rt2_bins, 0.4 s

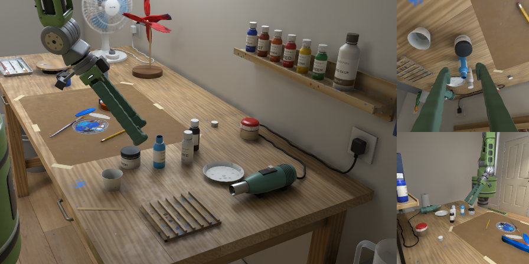R 576 252 118, 54 -22 -81, 38 92 0, 75. Camera 122 -788 641, 48 77 -42, 86 -51 5

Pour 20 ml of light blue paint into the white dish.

0 138 123 118 128 128 128 137
